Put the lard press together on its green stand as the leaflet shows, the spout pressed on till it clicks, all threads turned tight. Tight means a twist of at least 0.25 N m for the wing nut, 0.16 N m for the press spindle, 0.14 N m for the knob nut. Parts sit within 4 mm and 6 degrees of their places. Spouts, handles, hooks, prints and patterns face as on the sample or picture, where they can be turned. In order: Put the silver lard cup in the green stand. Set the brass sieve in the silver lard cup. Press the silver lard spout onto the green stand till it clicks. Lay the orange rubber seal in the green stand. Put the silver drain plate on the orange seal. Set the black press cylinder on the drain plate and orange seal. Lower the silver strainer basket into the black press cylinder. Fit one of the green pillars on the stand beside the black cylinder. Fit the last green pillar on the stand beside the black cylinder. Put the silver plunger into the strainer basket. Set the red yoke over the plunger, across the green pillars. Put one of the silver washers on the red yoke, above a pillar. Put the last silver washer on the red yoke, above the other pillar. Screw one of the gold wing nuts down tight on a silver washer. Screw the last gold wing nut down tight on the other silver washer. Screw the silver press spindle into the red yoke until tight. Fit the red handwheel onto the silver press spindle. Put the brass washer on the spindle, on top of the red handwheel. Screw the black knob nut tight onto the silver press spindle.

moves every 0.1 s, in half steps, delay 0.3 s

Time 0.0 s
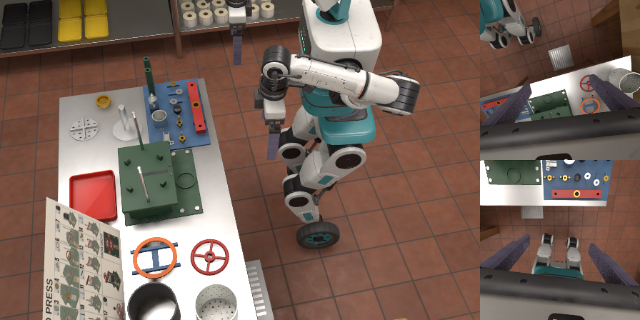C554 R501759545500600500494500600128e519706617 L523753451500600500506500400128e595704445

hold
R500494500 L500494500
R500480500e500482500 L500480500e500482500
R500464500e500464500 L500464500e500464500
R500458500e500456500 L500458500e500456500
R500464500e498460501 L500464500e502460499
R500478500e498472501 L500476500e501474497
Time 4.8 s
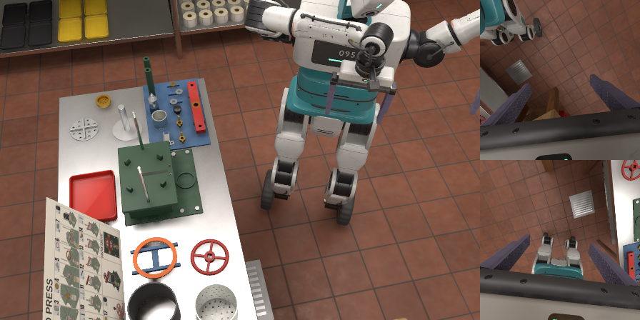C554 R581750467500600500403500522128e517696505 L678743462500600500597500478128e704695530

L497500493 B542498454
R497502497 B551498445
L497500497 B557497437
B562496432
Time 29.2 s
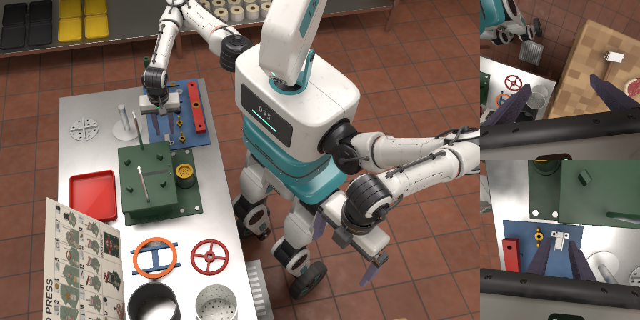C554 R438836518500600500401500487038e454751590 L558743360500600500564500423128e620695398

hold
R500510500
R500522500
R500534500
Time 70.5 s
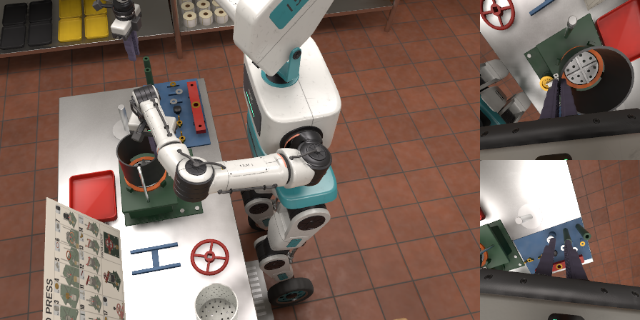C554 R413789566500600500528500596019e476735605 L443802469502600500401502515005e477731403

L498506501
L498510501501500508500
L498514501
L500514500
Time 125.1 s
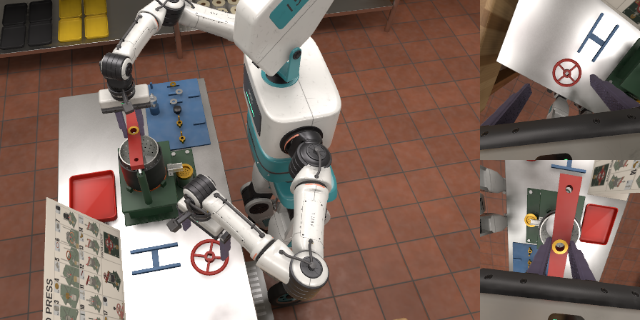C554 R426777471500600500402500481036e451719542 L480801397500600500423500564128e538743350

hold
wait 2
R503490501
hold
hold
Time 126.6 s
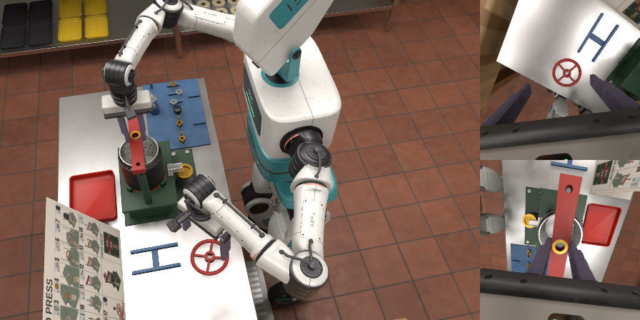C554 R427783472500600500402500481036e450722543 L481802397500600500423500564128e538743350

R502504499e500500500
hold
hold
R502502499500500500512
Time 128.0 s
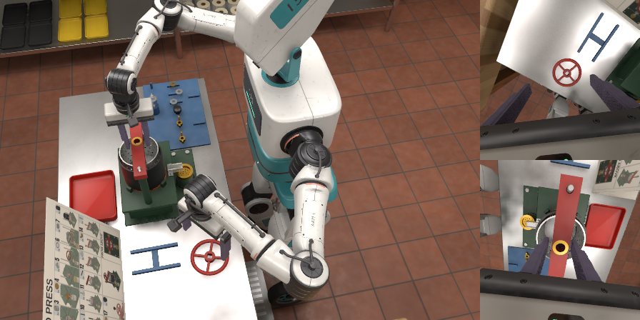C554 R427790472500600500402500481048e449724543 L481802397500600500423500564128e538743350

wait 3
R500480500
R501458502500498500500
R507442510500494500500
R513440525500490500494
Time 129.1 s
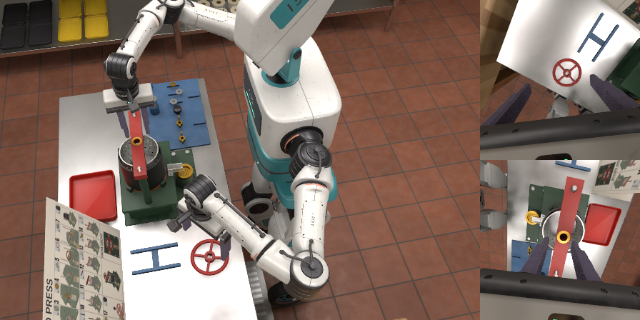C554 R430777477499600500404499473042e451719549 L481802397500600500423500564128e538743350

R548538590501468497500e517528595
R544540592502468499500e524532594
R539540594502466499500e532532593
R533538597501466497500e540534592
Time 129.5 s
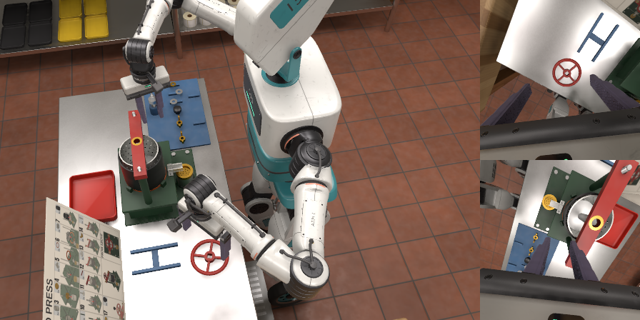C554 R440784496499600499412499452042e454723570 L481802397500600500423500564128e538743350

R528538599501468497500e548538590
R522540600502468499500e557538586
R514538601502468499500
R509536601502468499500
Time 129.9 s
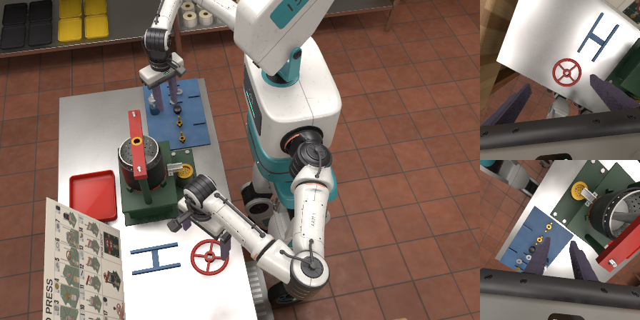C554 R447792517500600499427499431042e463730591 L481801397500600500423500564128e538743350

R503536601502468499500
R496538602502468499500
R490536602502470499500
R488536601500470500500
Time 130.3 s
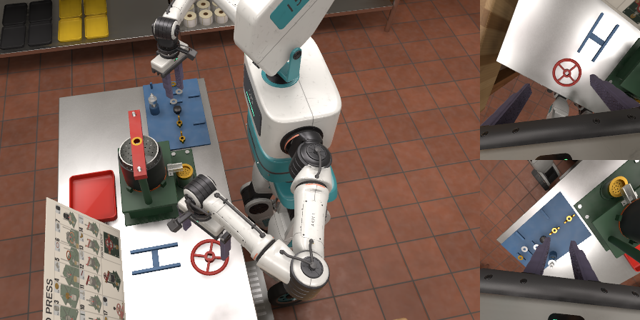C554 R449801540500600499446499416042e479740609 L481801397500600500423500564128e538743350

R487540600500470500500
R488546597503470501500
R487560586503474501500
R490574572501478502500
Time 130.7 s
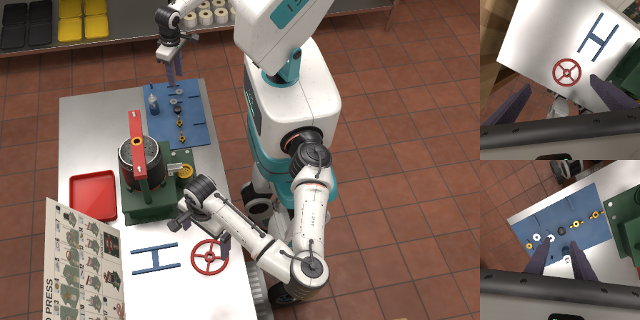C554 R447809562501600499466499406042e497747618 L481801397500600500423500564128e538743350

R493586553501484502500
R495590535503490501500
R498576516
R500554504500498500500
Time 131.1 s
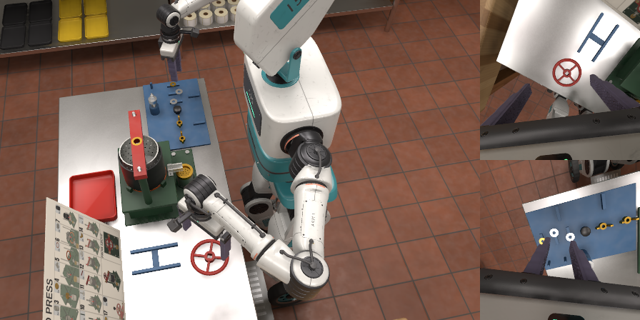C554 R445825578500600499482499402042e507750621 L481801397500600500423500564128e538743350

R500528500
hold
hold
hold
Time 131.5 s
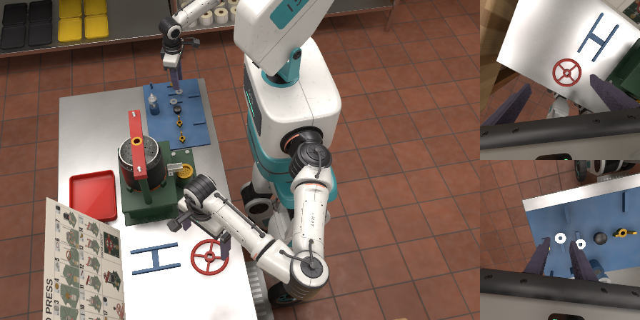C554 R445838580501600500485500401042e505750620 L481801397500600500423500564128e538743350

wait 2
R499510498
R499522498501500502500
R500534500
R500540500
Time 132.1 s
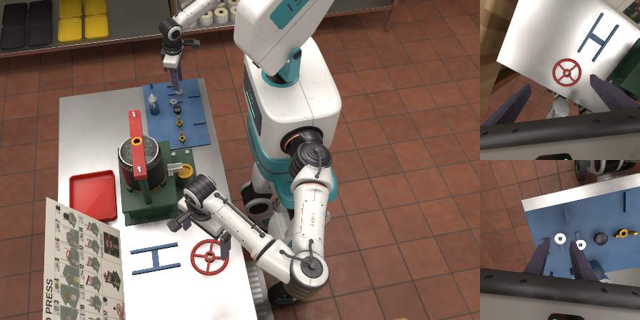C554 R445838580500600500485500401042e505750620 L481801397500600500423500564128e538743350

R500534500
R500524500
R500512500
hold
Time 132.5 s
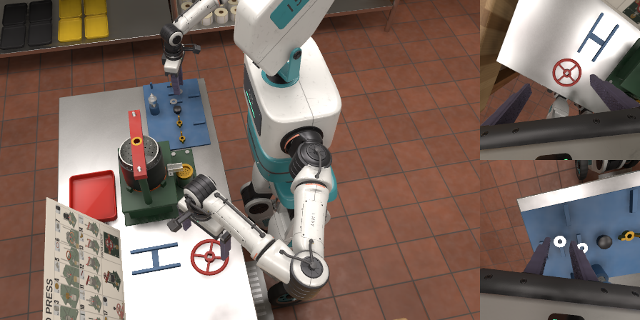C554 R445845580500600500485500401042e502751620 L481801397500600500423500564128e538743350

hold
R500498500498500501477
hold
R500500500500500500500
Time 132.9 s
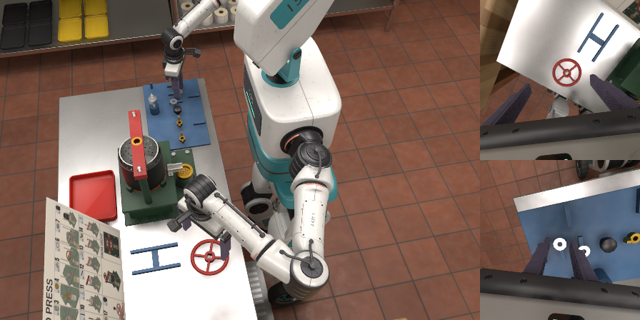C554 R445847580500600500485500401042e502751619 L481801397500600500423500564128e538743350

hold
hold
hold
hold
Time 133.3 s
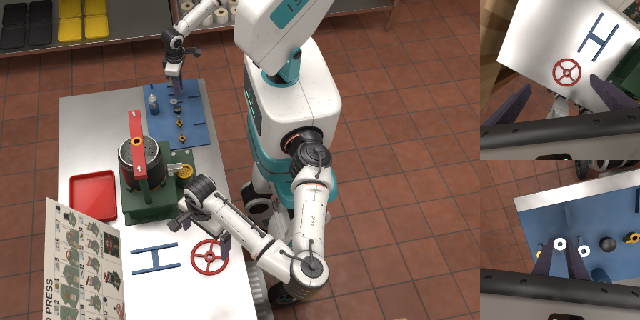C554 R445847580500600500485500401025e502751620 L481801397500600500423500564128e538743350

hold
R500480500
R499456498
R497430488
R491412475
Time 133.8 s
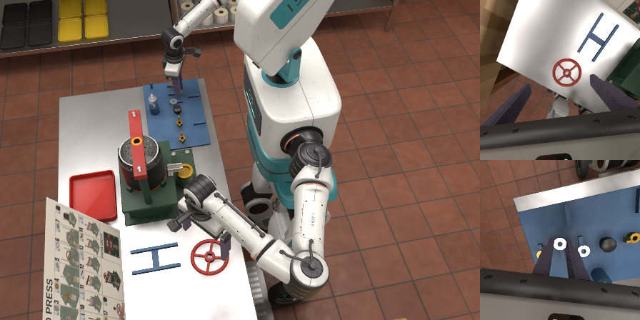C554 R445847580500600500485500401025e503751620 L481801397500600500423500564128e538743350

R489408459
R484414444
R480424428e439486481
R477434416e426474471 Le501496502
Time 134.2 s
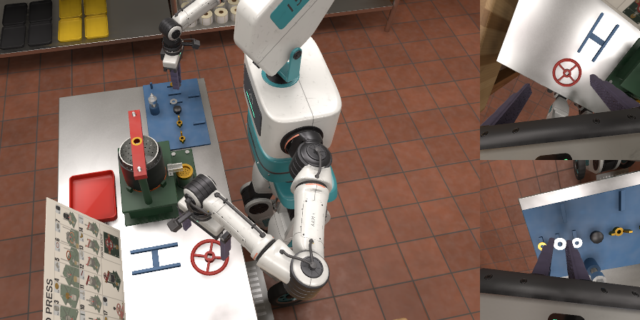C554 R444830576499600500485500401025e503750620 L481801397500600500423500564128e538743350

R475440413e420470463
R475440413
R475442413
R475442413
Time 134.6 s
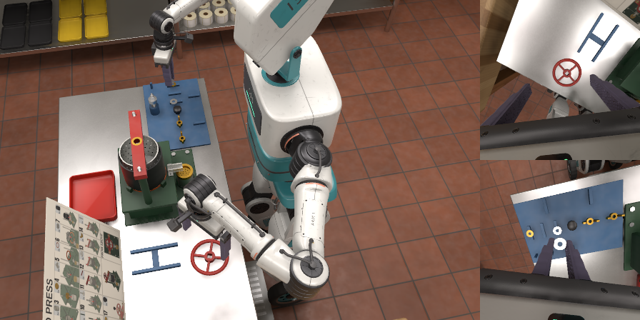C554 R439814560499600500485500401025e488745614 L481801397500600500423500564128e538743350

R475442413
R475442413e437460436
R475440413e444456433
R475440413
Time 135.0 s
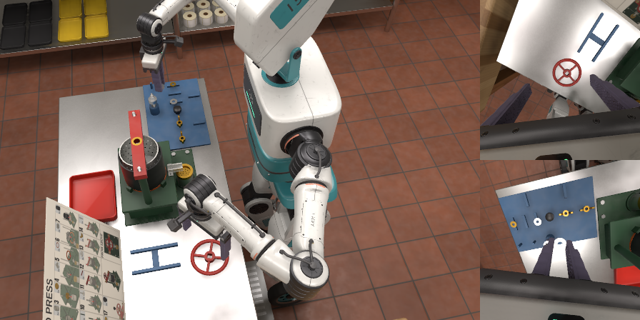C554 R434801541500600500485500401025e472738602 L481801397500600500423500564128e538743350

R475442413
R475442413
R476442415
R477444416e475462417
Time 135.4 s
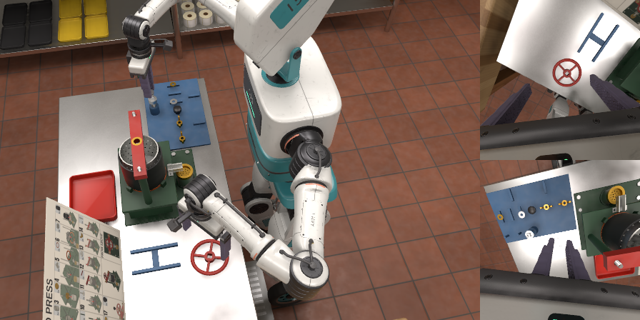C554 R428788522500600500485500401025e460729586 L481802397500600500423500564128e538743350

R480462428
R483484446
R491512469
R495530489
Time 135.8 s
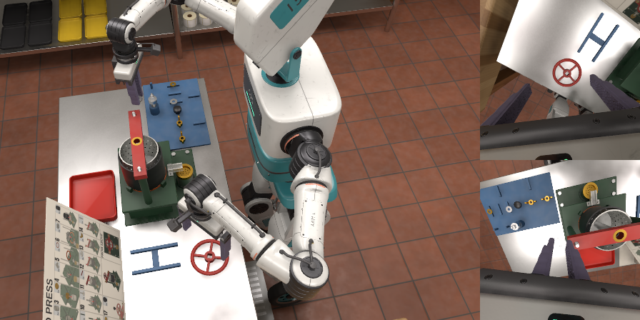C554 R423776503500600500485500401025e454722568 L481802397500600500423500564128e538743350

R497524499
R500510500
hold
hold
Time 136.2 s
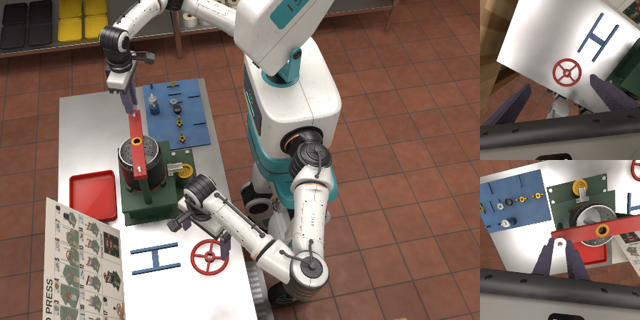C554 R421779497500600500485500401025e452724565 L481801397500600500423500564128e538743350

R500510500
R503518501
R503520501
R500518500
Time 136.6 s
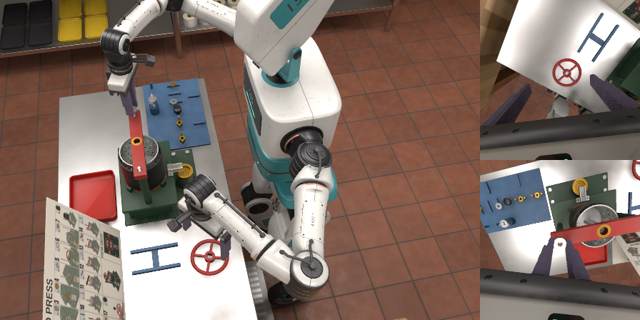C554 R421779497500600500485500401025e452724565 L481801397500600500423500564128e538743350

R500518500
R500518500
hold
hold
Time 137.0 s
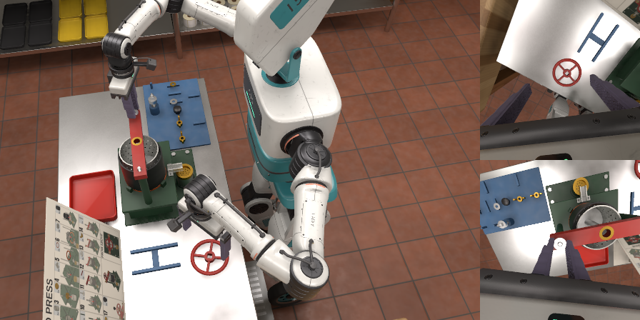C554 R422784497500600500485500401025e451726566 L481801397500600500423500564128e538743350

R500502500500500500515
hold
hold
hold
hold
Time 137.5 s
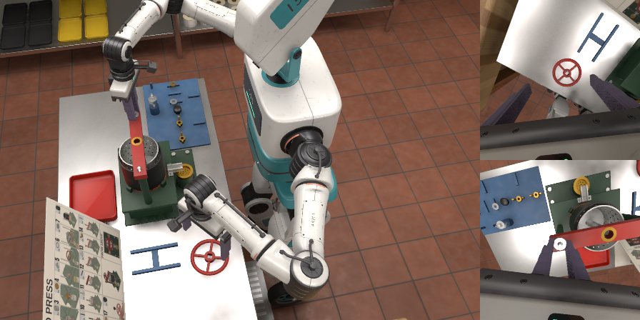C554 R422785497500600500485500401025e451727566 L481801397500600500423500564128e538743350

hold
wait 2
R499482503e504486498
R501464506500502500503e506478499
R505456517500508500503e512476512
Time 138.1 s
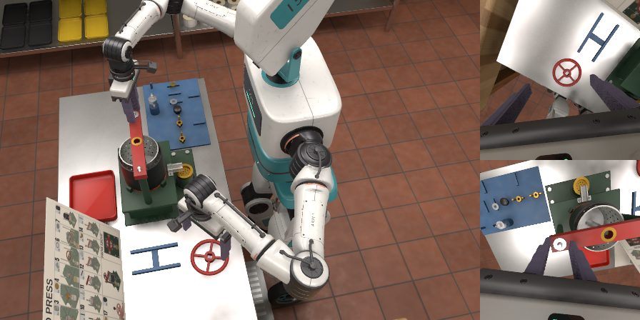C554 R422785497500600500485500401040e451727566 L481801397500600500423500564128e538743350

R510464537500516500503e515486530
R516496561500526500503e521502558
R521528578500534500500
R522548586499536498500
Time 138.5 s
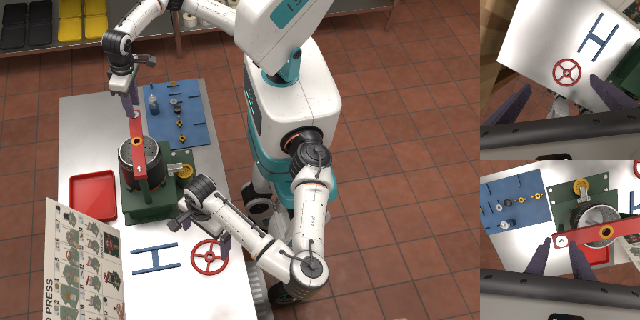C554 R422778500500600500481500402041e454723569 L481802397500600500423500564128e538743350

R523552588501536497500
R525554587502538499500
R524554585500538500500
R524552585500538500500e555528572
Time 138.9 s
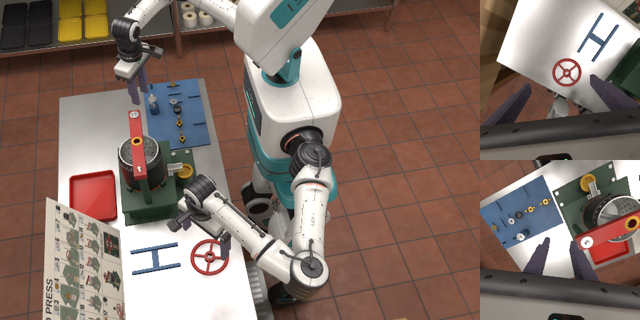C554 R427785517500600499457499410043e460728586 L481801397500600500423500564128e538743350

R523552588502536499500
R522552586502536499500
R525554587501538497500
R523558584500536500500
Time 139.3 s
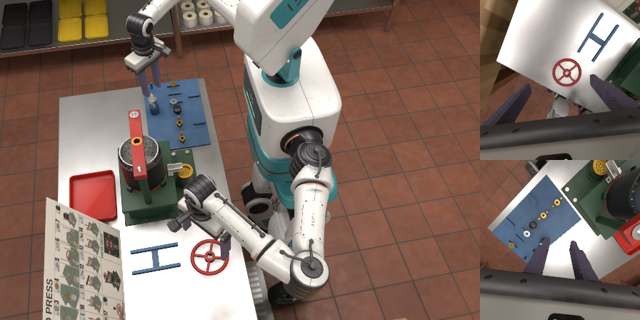C554 R432796536499600500433499426043e473735602 L481801397500600500423500564128e538743350

R522564580500534500500
R518574571502530499500
R514584557502524499500
R510594539500516500500
